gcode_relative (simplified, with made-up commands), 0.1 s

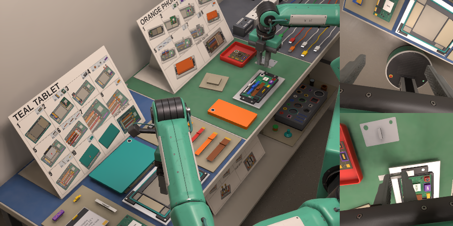R 435 -527 54, 1 -1 -100, -97 25 -1, 19. L 511 246 227, 0 0 -100, 0 -100 0, 110. Base. Camera 137 1173 1318, 28 -70 -66, -94 -34 -4

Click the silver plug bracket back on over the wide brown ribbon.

T1 G91 G1 X-4.8 Y20.0 Z-1.5 A0.0 B0.0 C0.0 S0.0
